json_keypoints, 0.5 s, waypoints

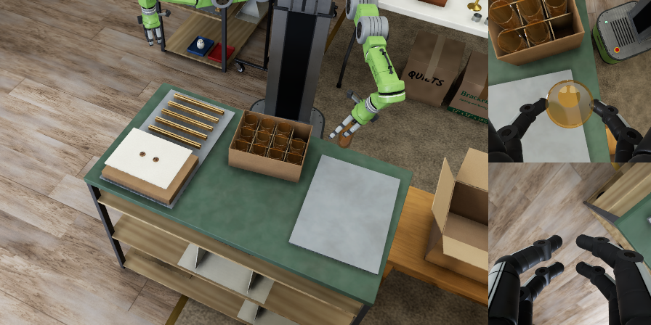R 268 -616 148, 0 0 -100, 81 59 0, 15, tips 19 -15 146, 18 15 147, -18 15 146, -18 -15 147. L 637 258 234, -17 -40 -90, -93 37 1, 126, tips 18 98 131, 18 -104 128, -18 -34 148, -18 34 148. Base. Camera 1838 112 1482, -60 -11 -79, -22 97 3
{"right": {"points": [268.2, -615.9, 267.7, 254.1, -625.9, 147.7, 282.2, -605.4, 147.8], "thumb": [18.7, -15.4, 146.4], "index": [18.4, 15.4, 146.8], "middle": [-18.4, 15.2, 146.2], "ring": [-18.4, -15.2, 146.7]}, "left": {"points": [657.1, 305.5, 342.7, 569.4, 285.1, 234.9, 704.9, 230.4, 234.0], "thumb": [18.4, 98.2, 130.8], "index": [18.4, -103.6, 128.0], "middle": [-18.4, -34.1, 148.3], "ring": [-18.4, 33.9, 148.2]}, "base": [0.0, 0.0, 0.000]}

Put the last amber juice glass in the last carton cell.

{"right": {"points": [267.9, -616.1, 267.7, 254.0, -626.0, 147.7, 281.9, -605.6, 147.7], "thumb": [18.7, -15.5, 146.4], "index": [18.4, 15.8, 146.8], "middle": [-18.4, 16.0, 146.2], "ring": [-18.4, -15.3, 146.7]}, "left": {"points": [660.1, 260.2, 340.3, 570.4, 273.3, 232.9, 675.7, 171.9, 232.1], "thumb": [18.4, 98.5, 130.4], "middle": [-18.4, -18.2, 145.3], "ring": [-18.4, 18.1, 145.4]}, "base": [0.0, -0.1, 0.000]}
